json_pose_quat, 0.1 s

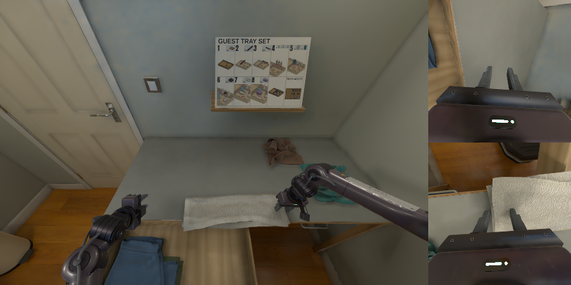R 417 -326 820, 0 9 -100, 0 100 9, 46. L 412 300 909, 71 0 -70, 70 0 71, 34. Base. Head 0 43. Camera 136 -1 1515, 73 0 -68, 0 -100 0
{"right": {"position": [0.417, -0.326, 0.820], "rotation": [0.001, 0.002, 0.999, 0.043], "gripper": 0.046}, "left": {"position": [0.412, 0.300, 0.909], "rotation": [0.273, 0.652, 0.653, 0.272], "gripper": 0.034}, "base": [0.000, 0.000, 0.000], "head": [0.001, 0.750]}

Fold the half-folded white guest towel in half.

{"right": {"position": [0.417, -0.327, 0.819]}}
